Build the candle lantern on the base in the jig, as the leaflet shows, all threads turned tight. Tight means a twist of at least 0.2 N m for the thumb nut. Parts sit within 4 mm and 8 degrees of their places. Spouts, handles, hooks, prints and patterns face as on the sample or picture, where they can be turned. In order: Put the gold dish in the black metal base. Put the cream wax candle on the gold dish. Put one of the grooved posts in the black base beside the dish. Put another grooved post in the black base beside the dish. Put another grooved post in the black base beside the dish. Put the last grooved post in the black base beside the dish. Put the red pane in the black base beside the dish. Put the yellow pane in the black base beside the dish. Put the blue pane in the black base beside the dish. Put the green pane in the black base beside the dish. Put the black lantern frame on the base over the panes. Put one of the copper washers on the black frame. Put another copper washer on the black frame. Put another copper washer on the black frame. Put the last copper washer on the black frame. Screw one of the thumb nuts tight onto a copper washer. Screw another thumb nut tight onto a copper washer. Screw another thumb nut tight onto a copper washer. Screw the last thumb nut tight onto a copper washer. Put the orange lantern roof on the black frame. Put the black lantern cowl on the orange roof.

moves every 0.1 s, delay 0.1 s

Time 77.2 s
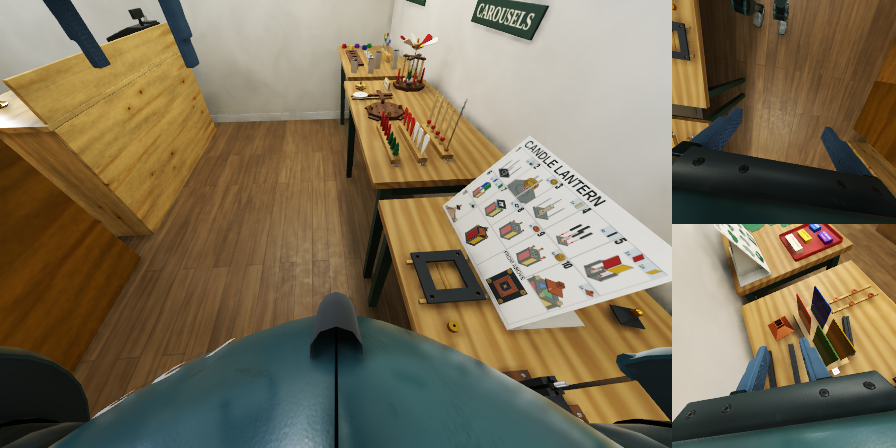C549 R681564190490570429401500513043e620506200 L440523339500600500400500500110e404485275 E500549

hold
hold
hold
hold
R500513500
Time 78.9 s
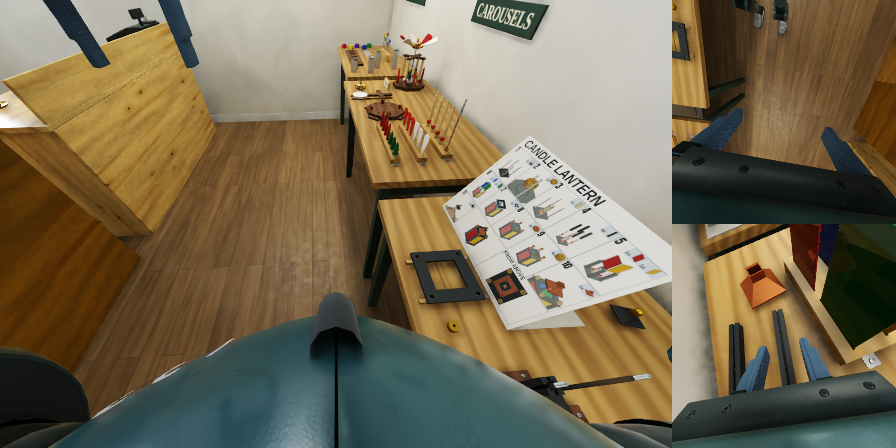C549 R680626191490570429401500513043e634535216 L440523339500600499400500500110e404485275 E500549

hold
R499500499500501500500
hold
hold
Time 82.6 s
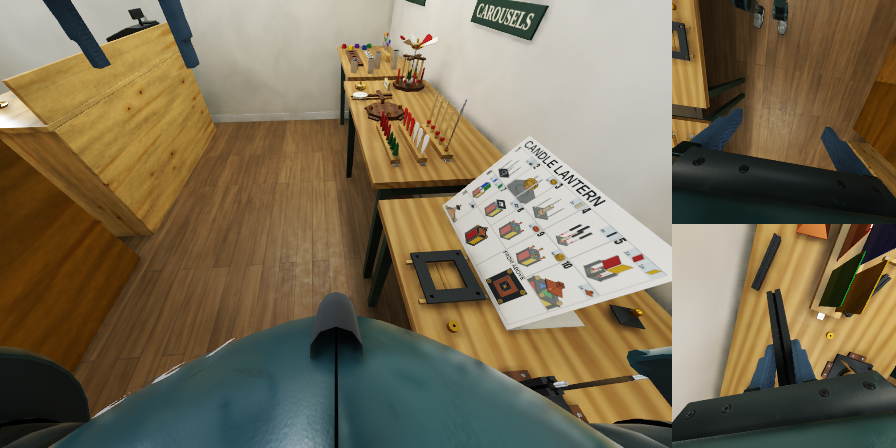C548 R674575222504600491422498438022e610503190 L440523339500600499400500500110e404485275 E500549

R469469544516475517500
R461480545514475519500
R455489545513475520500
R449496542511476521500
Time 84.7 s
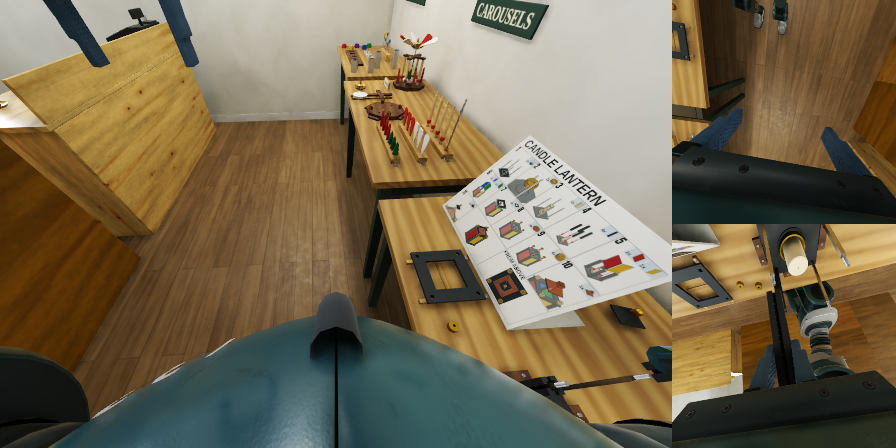C549 R608566263429570494508499400022e622515197 L440523339500600499400500500110e405485275 E500549

R502504499
R502504499
R502504500501501499500
R501504500
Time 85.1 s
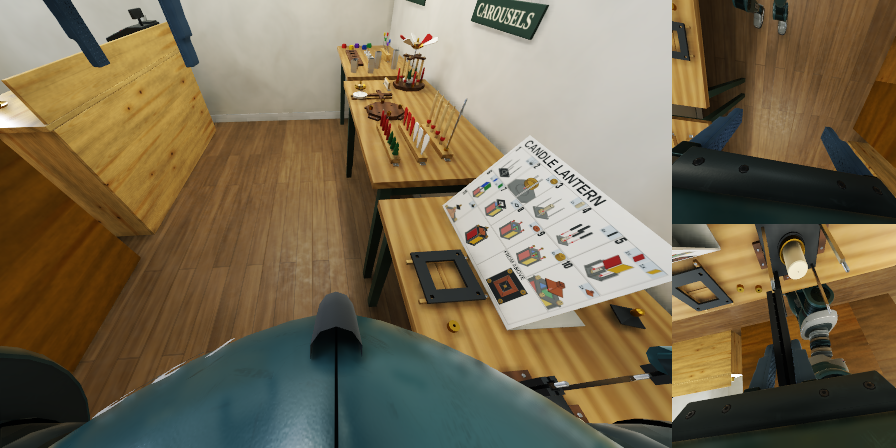C549 R609568263430571494508499400022e622515197 L440523339500600499400500500110e405485275 E500549

R500504500
R500504500
R500504500
R500504500
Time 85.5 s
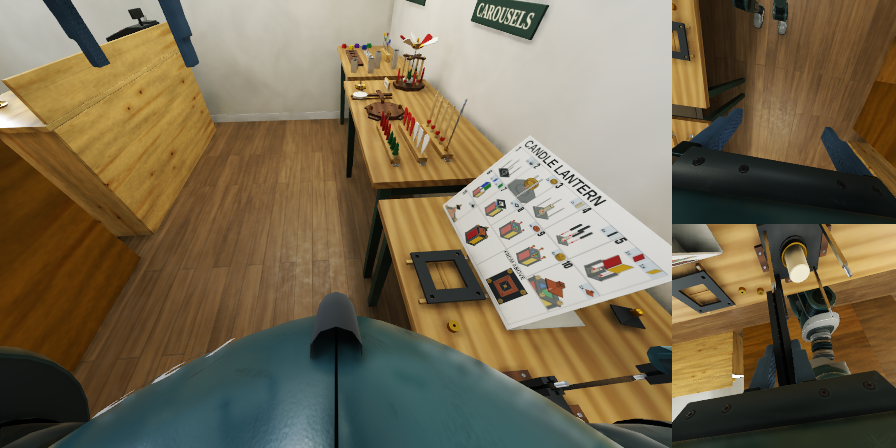C549 R610571263430572495507500400022e622515197 L440523339500600499400500500110e405485275 E500549

R500504500
R500504500
R500504500
R500503500
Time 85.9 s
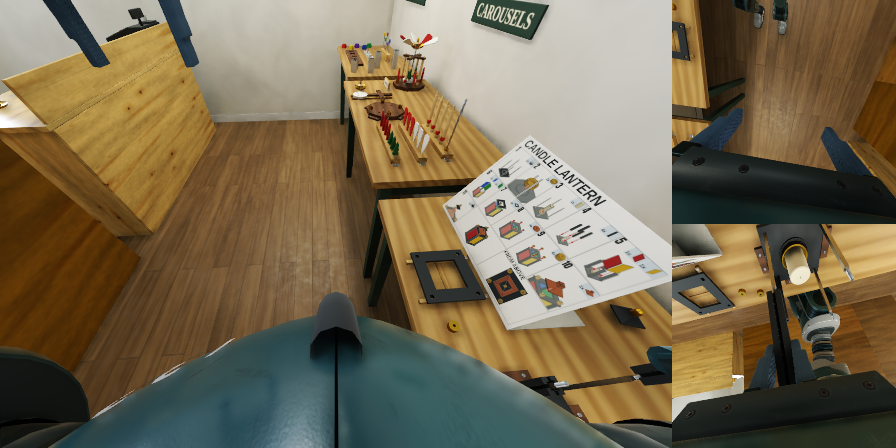C549 R610572263430572495507500400022e622516197 L440523339500600499400500500110e405485275 E500549

hold
hold
R500510500
R500522500
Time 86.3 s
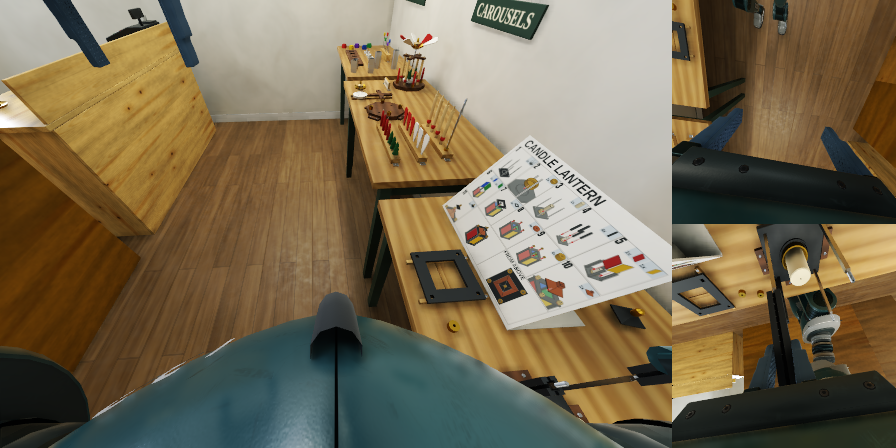C549 R610573263430572495507500400022e622516197 L440523339500600499400500500110e405485275 E500549

R500528500
R500530501e507509507
R500532501500500500500e508511508
R500532500
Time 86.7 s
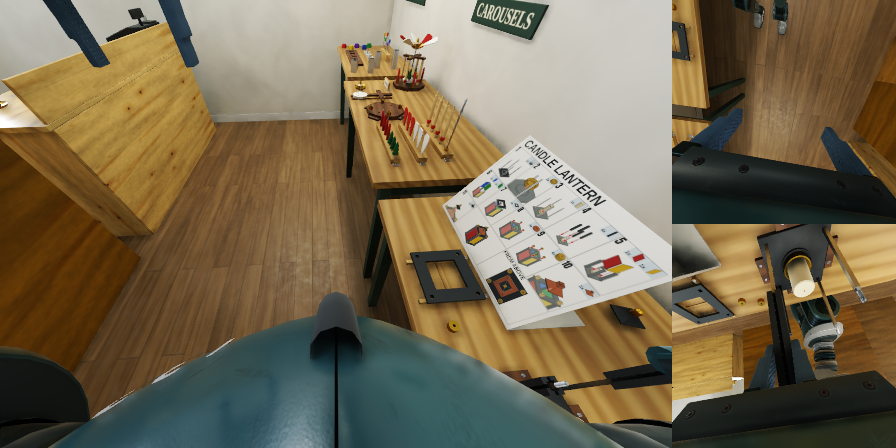C549 R610583262430571495507500400022e625518200 L440523339500600499400500500110e404485275 E500549

R500531500
R500531501
R499531501
R499531501
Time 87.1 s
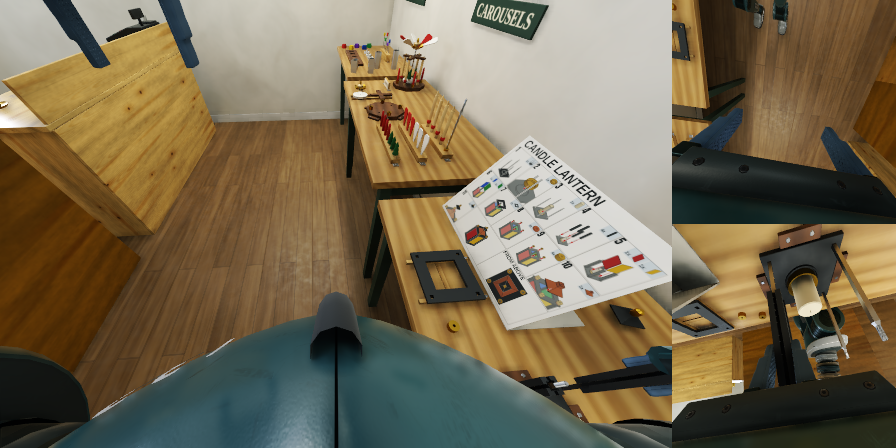C549 R610597262430571495507500400022e628521205 L440523339500600499400500500110e404485275 E500549

R499531501e508513513
R499530500
R499522500
R499514500
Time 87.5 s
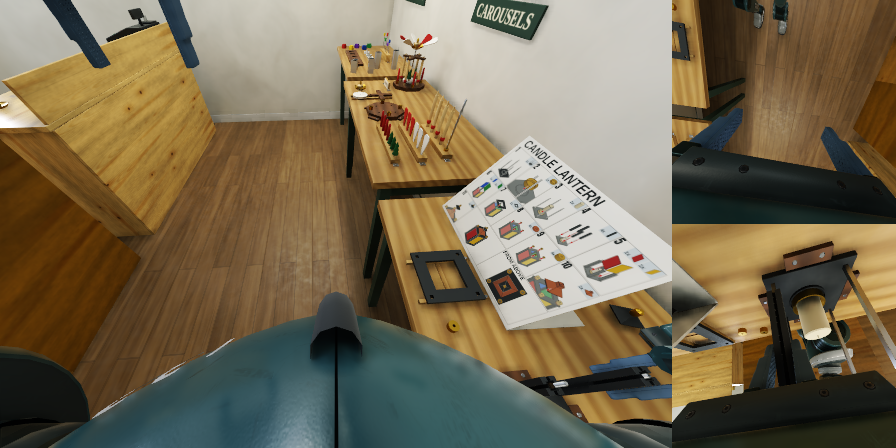C549 R610613262431572495507500400022e631526210 L440523339500600499400500500110e404485275 E500549

R499507500
hold
hold
R500500500500500500500
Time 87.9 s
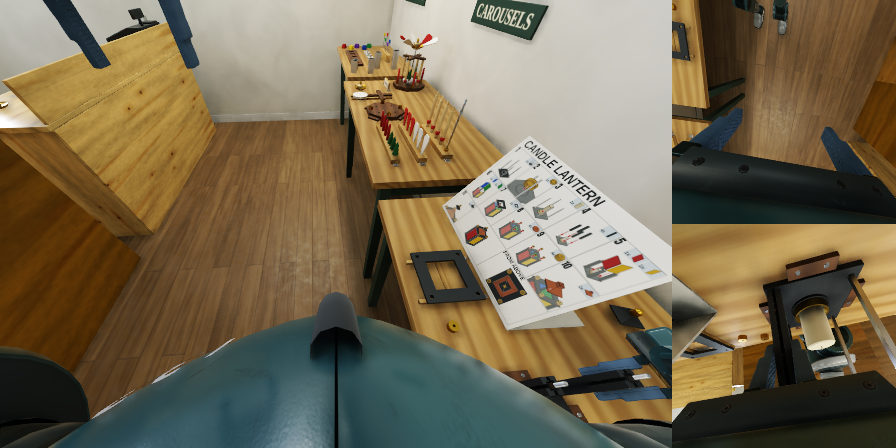C549 R610617262431572495507500400022e632527212 L440523339500600499400500500110e404485275 E500549

hold
hold
hold
R500500500500500500518
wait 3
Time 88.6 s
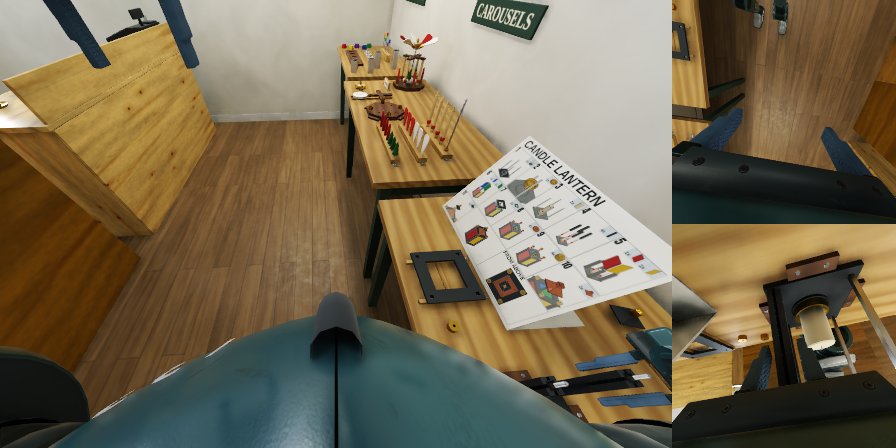C549 R610617262431572495507500400040e632527212 L440523339500600499400500500110e404485275 E500549

hold
hold
R504495500
R510490501
R519481501500500500503
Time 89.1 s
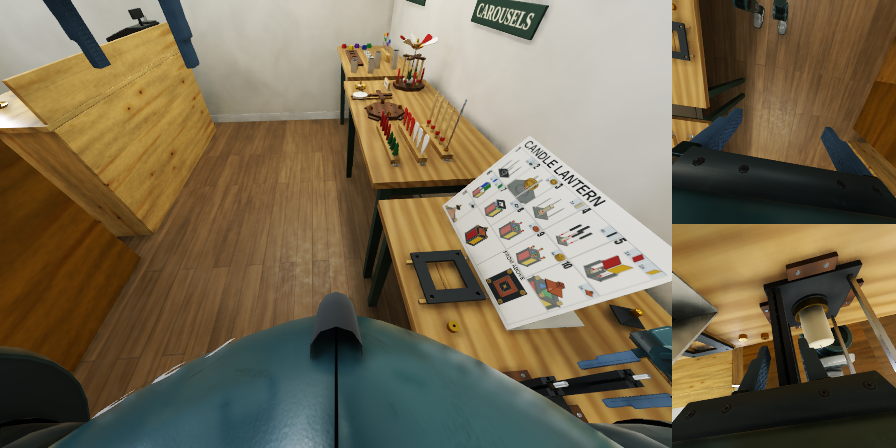C549 R611616262431572495507500400040e632527212 L440523339500600499400500500110e404485275 E500549

R524473501
R517464501
R505457501
R490451499e488488479
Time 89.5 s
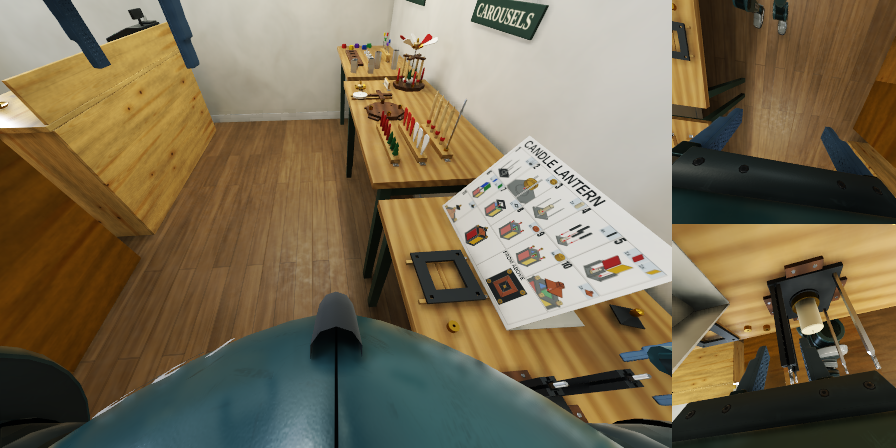C549 R619602263431572495507500400043e630524209 L440523339500600499400500500110e404485275 E500549

R479450498e486489477
R478459498
R482471499
R490485500
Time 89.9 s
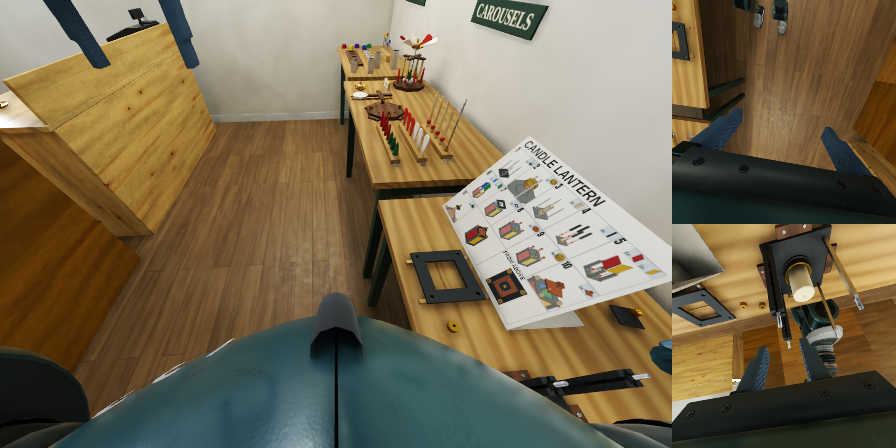C548 R611583262431572495507500400043e625519200 L440523339500600499400500500110e405485275 E500549

R497496500
hold
hold
hold
